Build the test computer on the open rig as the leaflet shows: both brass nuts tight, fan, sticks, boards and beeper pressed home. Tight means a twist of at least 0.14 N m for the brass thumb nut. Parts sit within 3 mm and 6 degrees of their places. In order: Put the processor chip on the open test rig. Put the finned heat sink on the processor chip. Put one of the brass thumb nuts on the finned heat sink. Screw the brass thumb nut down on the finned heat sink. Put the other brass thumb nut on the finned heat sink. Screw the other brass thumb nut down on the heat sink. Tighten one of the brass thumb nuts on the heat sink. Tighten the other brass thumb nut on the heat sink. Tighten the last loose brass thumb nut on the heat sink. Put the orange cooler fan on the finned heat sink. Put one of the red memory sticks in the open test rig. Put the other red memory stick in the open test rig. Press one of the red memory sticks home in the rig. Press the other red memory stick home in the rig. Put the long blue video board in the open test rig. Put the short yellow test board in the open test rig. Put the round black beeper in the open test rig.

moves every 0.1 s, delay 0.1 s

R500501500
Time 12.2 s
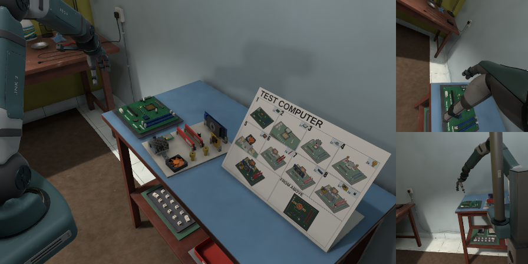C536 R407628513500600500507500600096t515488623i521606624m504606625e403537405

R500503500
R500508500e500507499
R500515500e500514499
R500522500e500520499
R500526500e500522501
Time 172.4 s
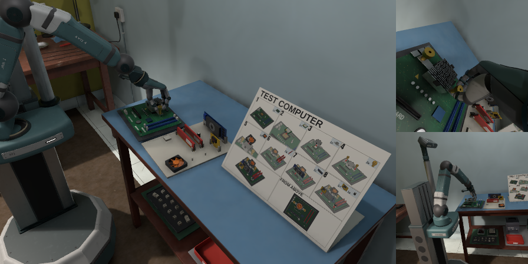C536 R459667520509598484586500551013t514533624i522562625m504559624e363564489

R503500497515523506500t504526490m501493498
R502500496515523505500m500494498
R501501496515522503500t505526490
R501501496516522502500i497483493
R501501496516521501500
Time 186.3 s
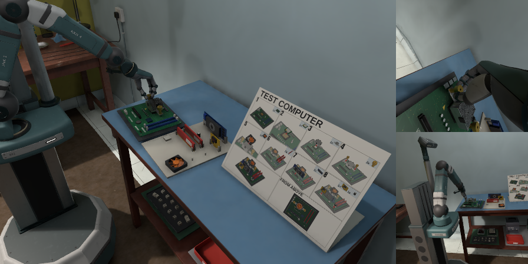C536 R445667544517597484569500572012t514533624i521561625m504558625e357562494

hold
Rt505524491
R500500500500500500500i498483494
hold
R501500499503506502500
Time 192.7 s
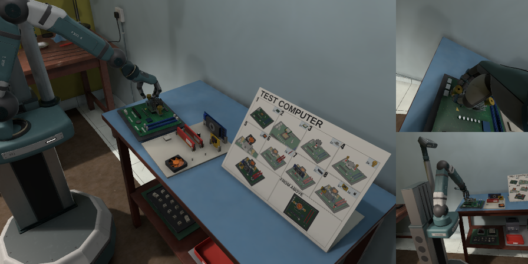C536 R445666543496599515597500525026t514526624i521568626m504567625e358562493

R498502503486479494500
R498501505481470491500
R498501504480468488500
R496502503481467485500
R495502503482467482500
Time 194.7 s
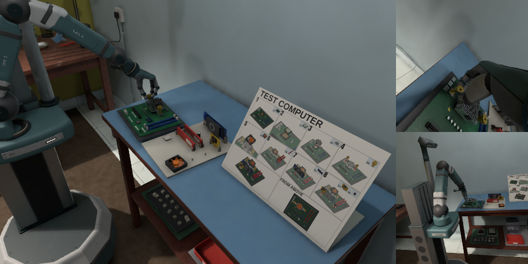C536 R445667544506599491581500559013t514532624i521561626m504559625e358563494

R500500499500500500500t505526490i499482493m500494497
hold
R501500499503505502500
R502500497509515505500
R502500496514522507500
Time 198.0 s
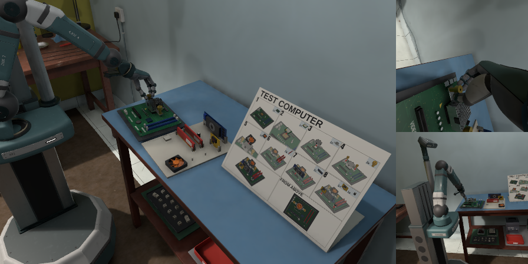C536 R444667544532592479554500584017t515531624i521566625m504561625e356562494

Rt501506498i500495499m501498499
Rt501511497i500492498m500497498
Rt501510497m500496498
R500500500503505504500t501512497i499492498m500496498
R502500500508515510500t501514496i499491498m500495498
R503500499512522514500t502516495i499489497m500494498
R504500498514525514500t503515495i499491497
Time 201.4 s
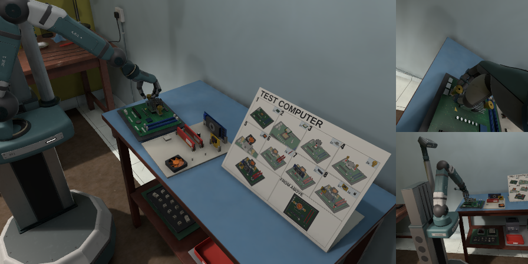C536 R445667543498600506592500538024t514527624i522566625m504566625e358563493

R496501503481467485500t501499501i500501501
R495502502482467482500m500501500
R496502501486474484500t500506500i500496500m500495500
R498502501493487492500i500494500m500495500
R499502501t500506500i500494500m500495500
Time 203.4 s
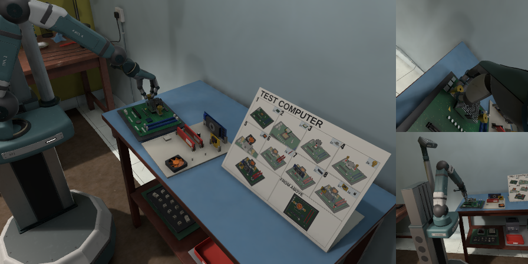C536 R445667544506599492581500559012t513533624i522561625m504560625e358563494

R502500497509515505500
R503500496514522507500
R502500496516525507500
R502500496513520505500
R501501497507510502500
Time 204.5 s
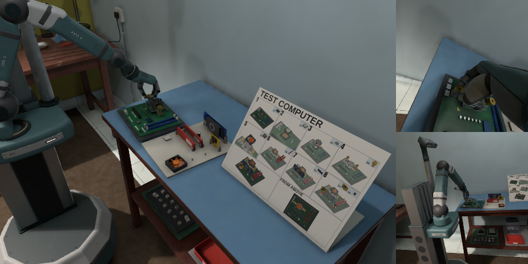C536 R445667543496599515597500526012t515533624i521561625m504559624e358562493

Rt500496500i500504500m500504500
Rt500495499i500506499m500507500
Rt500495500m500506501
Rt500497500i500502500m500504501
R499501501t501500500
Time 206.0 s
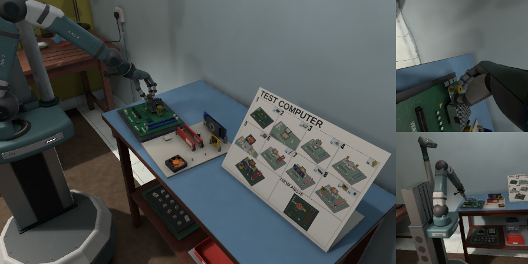C536 R444667543532592479554500584020t515530624i521565626m504565625e356562494

Rt500504500m500496500
Rt500499500i500501500m500496500
Rt500501500m499500500
Rt501510497i499494499m500498499
Rt502518494i499489497m500495498
Rt501516495i499491497
R501500500503506504500t501517494i500489496m500495497
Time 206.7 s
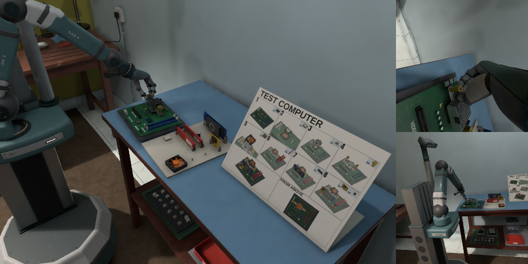C536 R444667543532592479554500584014t515534624i521564625m504560625e356562494

R502499500508515510500
R504499499512522514500
R504499498513525514500t503519493i499489496m501495498
R503499498511520510500t504522492i499488496
Rt506524491i499487496m501494498
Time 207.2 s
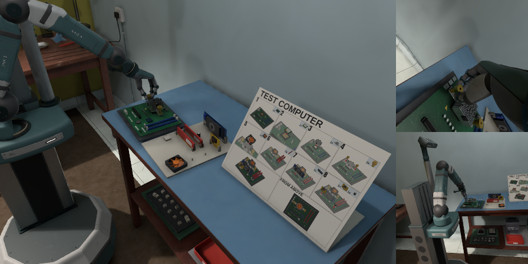C536 R445667543511599488576500565012t513534624i522563624m504559624e358563494

hold
R500500500500500500500t507524490
Ri498487495
R501500500503505502500
R502500499509515505500
R502500497514522507500
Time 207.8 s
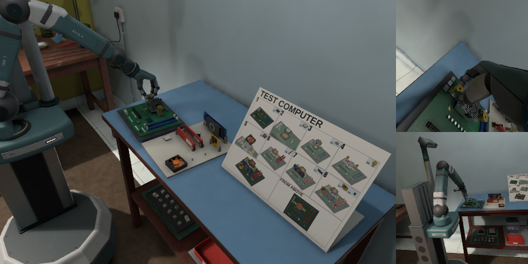C536 R445667543504600493583500556011t512534624i521562625m505560624e358563494

R502500497516525507500t509524490
R502500497513520505500
R501500498507510502500
hold
Rt511523490i499486495m500495498
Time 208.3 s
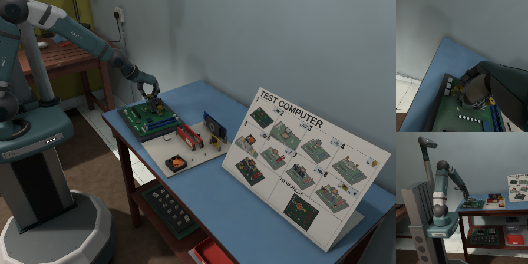C536 R445667543496599515597500526010t511535623i521563625m505559624e358562493

hold
Rt506512496i499493498m500497499
Rt499500500i499500500m500501500
Rt499498500i500502500m500503500
R501500500t500497500i500504500m500505500
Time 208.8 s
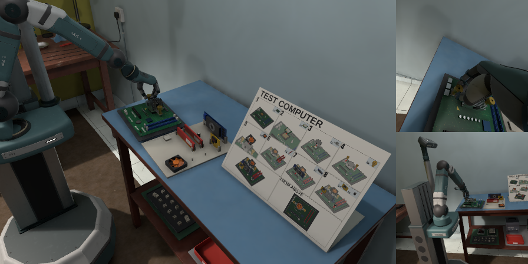C536 R445667543496599515597500526013t511533624i521564625m504559624e358562493

Rt500497500i500504500m500505500
Ri500502500
Ri500498500
Rt501497500i500498500m500502501
R499501501495493498500t503497500i500499500m500502501
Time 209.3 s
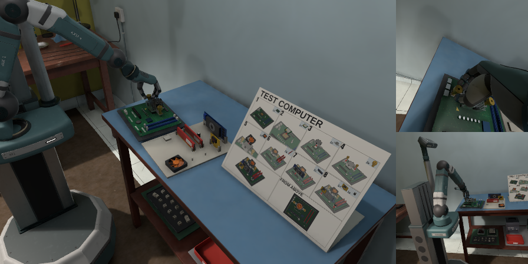C536 R445667543496599515597500526020t511530624i521566625m504564624e358562493

R499501503487480495500i500501500m500502501
R498501504481470491500t503498501m500502501
R497501504480467488500
R496501503481467485500
R495502503482467482500t501500500
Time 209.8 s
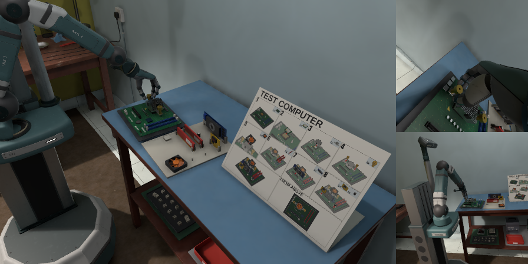C536 R445667543510599489577499564025t514526624i521567625m504567625e358563494

R496502502486474484500t501506500i500497501m500495500
R498502501493487492500
R499502500i500495500m500494500
Rt500505500i500498500m500494500
Rt500500499m500494500
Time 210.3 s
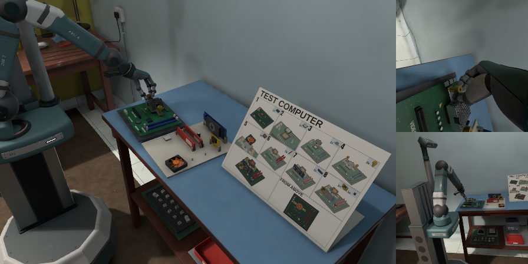C536 R444667544532592479554500584017t515531625i521564626m504562626e356562494

Rt500505499i500494499m500498499
Rt501515495i499488496m500496497
Rt502519494i499486495m500495497
R500501499503506503500
R502500499508515510500t502519493i499486495m501494497
R504499499512522514500t502518494
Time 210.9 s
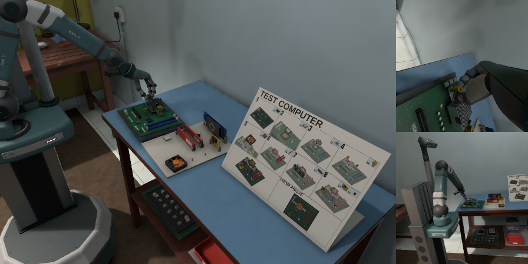C536 R444667544527594480559499581013t515533624i521562626m504560625e356562494

R504499498513525514500
R503500497511520510500
R502500498t505521493i499486495
Rt507523491i499484494m500494497
Rt507526490i498483493m500493497
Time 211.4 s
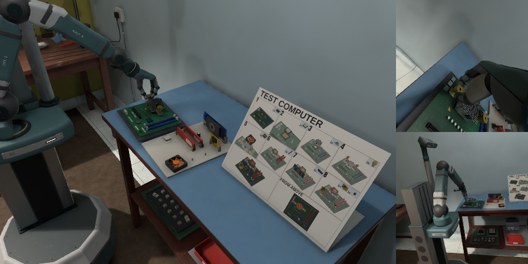C536 R445667544506599492581500559012t512533624i522561625m504559624e358563494

hold
R501500498503506502500t508525490
R502500497509516505500t508526490
R502500496514522507500
R501500496516524507500
R501500497513519505500
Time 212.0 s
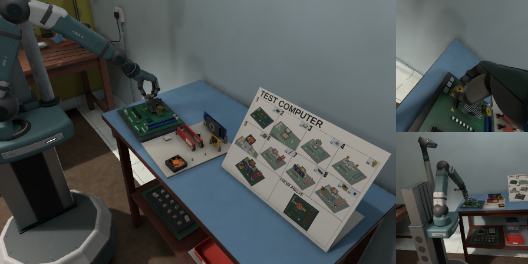C536 R445667543499600503590500543011t512533624i521561625m504558624e358563494

R501500498506510503500t511525490i499483494
R500500499502503501500
hold
Rt512525490i499482493m500496499
Rt506513496i500490497m500498499
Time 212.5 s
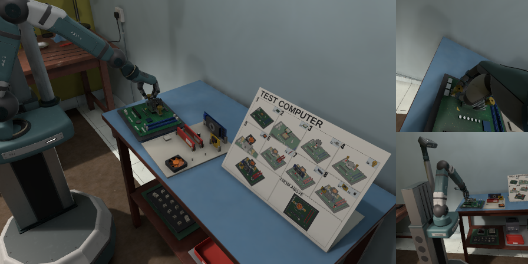C536 R445667543496599515597500526010t511534624i521562625m504557624e358562493

Rt499500500i500499500m501500500
Rt500498500i500502500m500502500
Rt500496500i499504500m500504500
R500501500t502494500i500506499m500507500
Rt504493500m500509500
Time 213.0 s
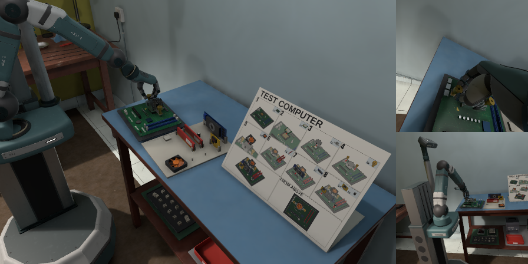C536 R445666543496599515597500526015t510531624i521564626m504560624e358562493

Rt504496501i500502500m500506501
hold
R499501501495493498500i500499500m500500501
R499501503487480494500t501501500
R498501504481470491500
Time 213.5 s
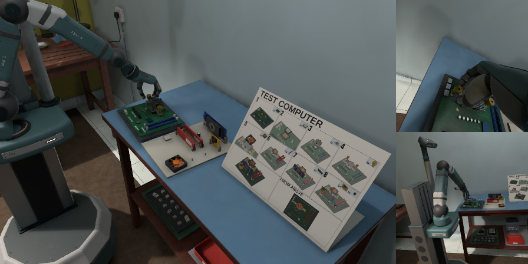C536 R445667543496599512596500529027t514526625i521568625m504568625e358562493

R497501503480467488500
R496502503481467485500
R495502503482467482500
R496502502486474484500t500506500i500496500m500495500
R498501500493487492500
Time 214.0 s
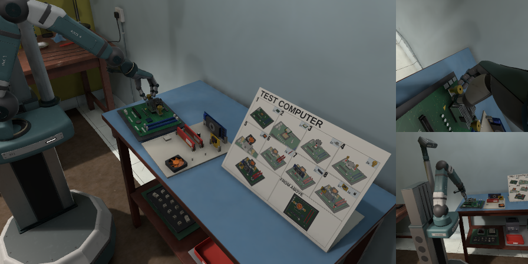C536 R444667544523596482563499577026t515526625i521567625m504567625e356562494

Ri500496500m500495500
Rt500505500i500501500m500495500
Rt501500500m500495500
Rt501507498i500495499m500498499
Rt502522491i500485495m501493496
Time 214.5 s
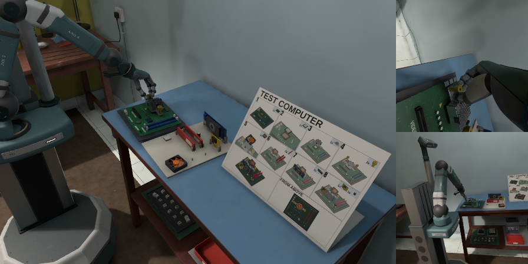C536 R444667543532592479554500584017t515531625i521566625m504561626e356562494

Rt503526490i499483495m501492496
R501501500503505503500t503528489i499483494m501491496
R502500500508515510500t504531486i499480492m500490495
R503500499512522514500t504533484i499479491m500489494
R504500498514525514500t506536481i498477490m501488494
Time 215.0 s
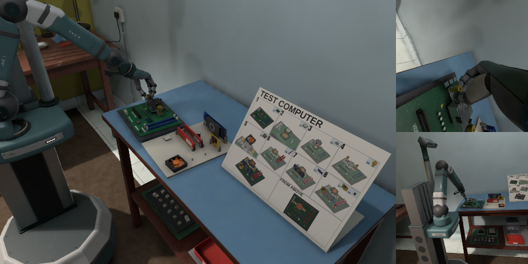C536 R444667543524595481562500578012t514534624i522562625m504560625e356562494

R503500499511520510500t507539478i498476489m501488494
R503500498505510505500i499475489
R502500498m501488495
Rm501490496
hold
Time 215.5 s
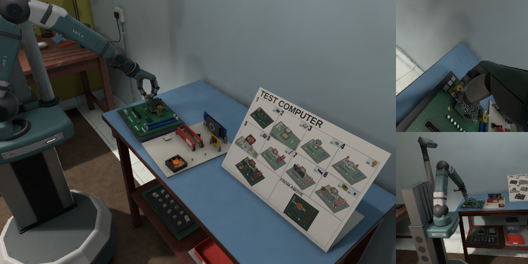C536 R445667543506599491581501559011t514534624i518563625m504557623e358563494

R501500500504506502500
R501500499509515505500
R502501498514522507500
R502501497516525507500
R502500498513520505500
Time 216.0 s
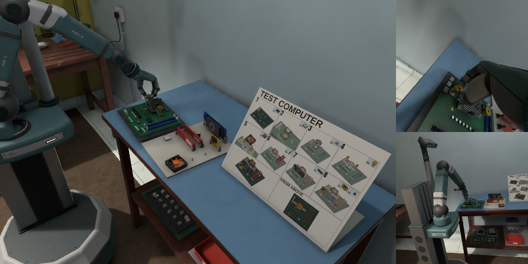C536 R445667543499600503590500543010t512535623i520563625m504557624e358563493

R501500499
R501500500502503501500t512537480i500474488m501494497
hold
hold
Rt506520492i501486495m500497498
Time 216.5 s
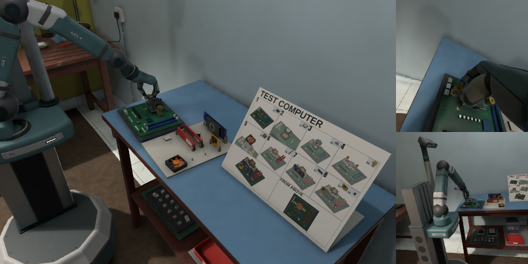C536 R445667543496599515597500526008t510536623i518563625m504556623e358562493

Rt499500500i501500500m499500500
Rt500498500i501502500m500502500
Rt500497500i500504500m500504500
Rt502493500i501507500m500509501
Rt504492500m501511501
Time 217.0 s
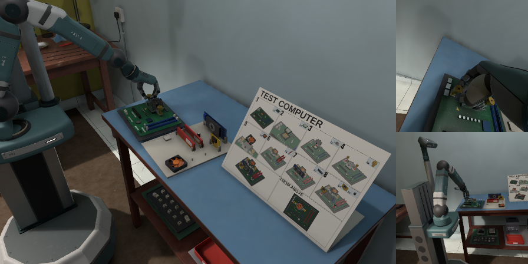C536 R445667543496599515597500526016t510532623i519566625m503559623e358562493

Rt505494501i501501501m501508502
Rt503498501i501497500m501503501
R500501501495492498500m500500501
R499501503487480494500t501501500
R498502504481471491500
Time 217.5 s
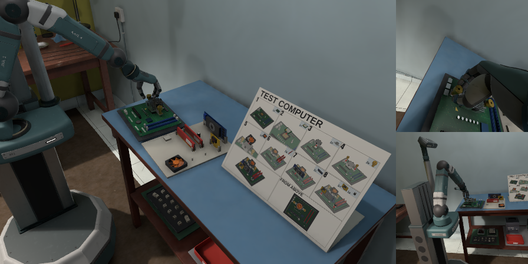C536 R445667543497600509594500534027t514525624i521567625m504567625e358562493

R497501504480467488500
R496501503481467485500
R495502502482467482500
R496502502486474484500t500504500i500496500m500495500
R497502502493487492500
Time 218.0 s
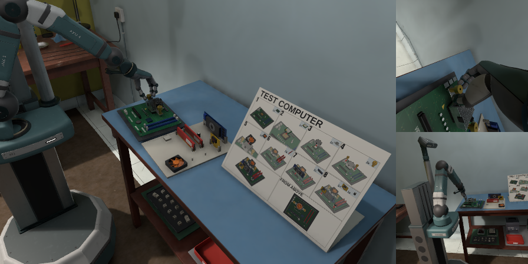C536 R444667543527594480559500580026t515526624i521567625m504567625e356562494

R499502501501502502500i500496500m500495500
R502501500508515510500t500503500i500496500m500495500
R504500498512523514500t500503500i500496500m500495500
R504500498514525514500t500499500i500501500m500499499
R503500497513524512500t501509497i500494498m500497498
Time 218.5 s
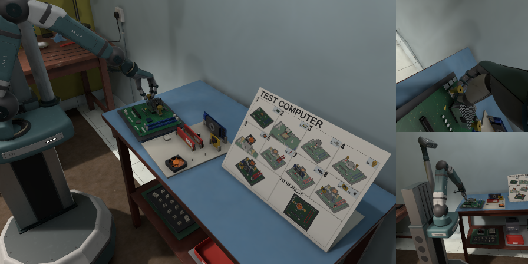C536 R445667544514598486572500569016t515530624i521562626m504560626e357562494

R502500497512522509500t502520493i499488495m500494496
R501500498509516506500t503527490i499482493m500491496
R501500498505508502500t503525490
Rt505525490i499482493m501492497
R501500499500500500500
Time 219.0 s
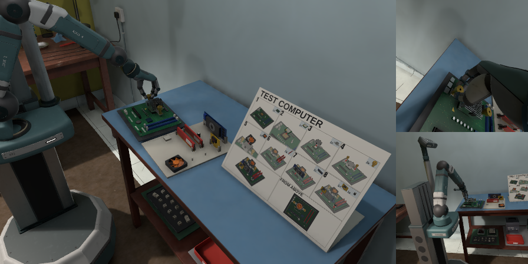C536 R445667544500600500589500546012t513533623i522561625m503559624e358563494

R501500499
hold
hold
R501500498
hold
R501500498
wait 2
R500500499
R500500501t506525490
R500500501
hold
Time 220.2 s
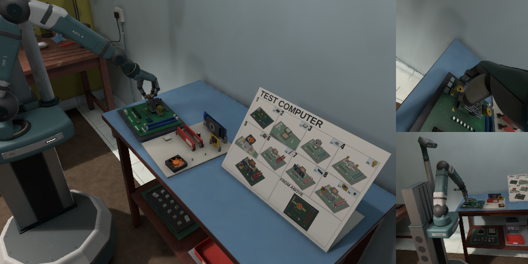C536 R445667544500600500589500546012t514533623i523560625m504559624e358563494

hold
R500500501t503513496i498492497m500496499
Rt499500500i500500501m500499500
Rt500498500i500502500m500502500
Rt501497500i501504500m500504500
R499501500t501497499m500505499
Rm500503500
Rt500498500m500503500
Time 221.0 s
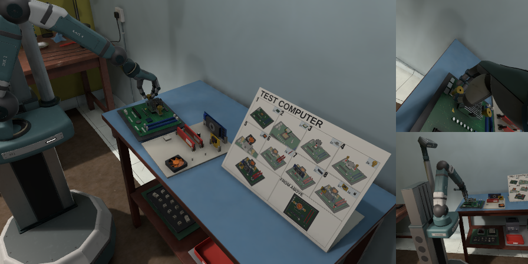C536 R445667544500600500589500546020t514529624i523564625m504563625e358563494

R500501499t501499501i499501500m500502501
R500501499498496498500m500502500
R499501500494490496500i499501500
R499501501492486495500i499501500m500501500
R499501501491485494500
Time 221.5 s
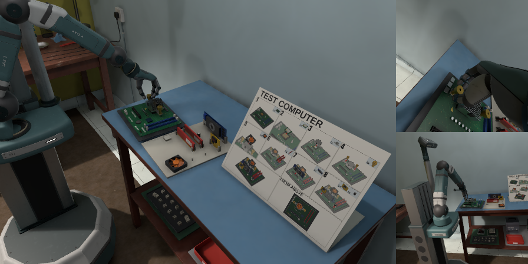C536 R445667544503600496585500552024t515527624i522566625m504566625e358563494

R499501501493488495500t500505500i499496500m500496500
Ri500496500
R500500500499498499500i500496500m500496500
Ri500501500m500496500
Rt500499500i500501500m500496500
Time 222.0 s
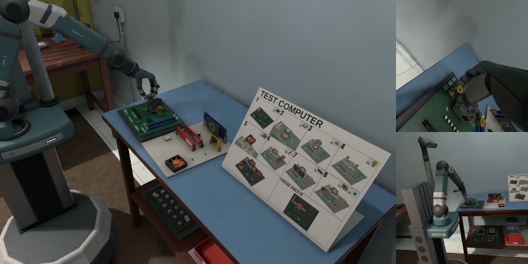C536 R445667544511599488575500566017t515531624i521563625m504562625e357563494

R500501500m500496500
Rt501509497i500494498m500498499
Rt503525492i499484495m501494497
Rt503526490i499484494m501493496
Rt503526489i499484494m501492496
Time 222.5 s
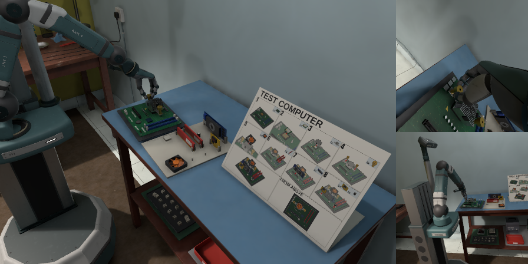C536 R445667544511599487575500566012t515533624i521562625m504559625e357563494

R500501500503504502500t503530486i499481492m500490495
R501500499507512505500t504534484i499478491m500489495
R502500498510517507500t505538480i498475488m501487493
R503500498511519507500t507541477i497473487m502486493
R502500498512519506500t508543474m502485492
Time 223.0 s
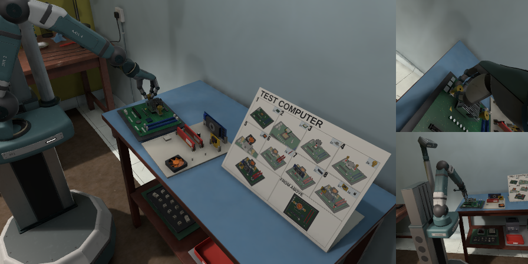C536 R445667544501600499588500548010t513534623i524559624m504559624e358563494

R502500498512519506500i496474486m501485492
R502500497510515504500t511543474
R502500497505508502500
R502500498
hold
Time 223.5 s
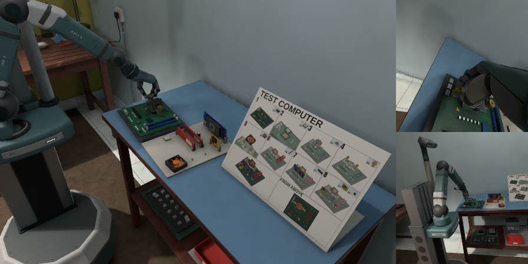C536 R444667544496599512595500530010t510535623i523559624m505561624e358562493

Rt514542474m500483492
Rt507524490i497486494m500491496
Rt499500500i500499500m501500500
Rt499498500i500502500m501502500
Rt499497500i501504500m501505501
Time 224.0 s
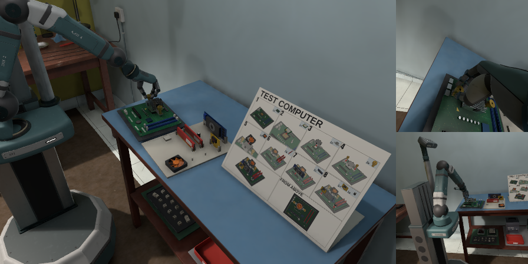C536 R445666544496599512595500530013t510532624i523560625m505561624e358562493

Rt501493500i500508500m500508501
Rt503492500i499509500
R499501500t504494500i498505500m499503500
Rt503499500i498501500
R500497501
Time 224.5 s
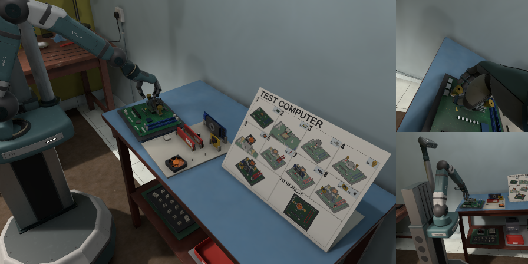C536 R445666543496599512596500529030t513524624i522570625m505568625e358562493

R500490501t501501501i499499501
R503487495498499499500
R508490485495496497500
R514495477493494496500t501500500
R516499472491493496500
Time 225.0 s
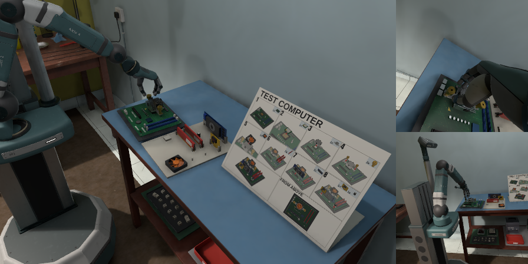C536 R447661540498600508594499533028t514525624i521568626m504568625e356561491

R517501471490493496500
R518502471490493496500
R517503471490493496500
R516504472491493496500
R512505478493494497500t500503499i500497499
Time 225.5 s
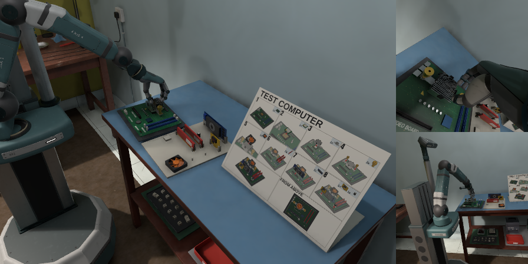C536 R456662524505599491589500546028t515525624i521568626m504568625e359562489

R507508488t501509498i500493498m500498499
R502511496t500504499i500497499m500499500
R500512499500500500500t501509498i500494499m500497500
R500509499t499500501i500499501m500497501
Rt500495502i500503501m500496501
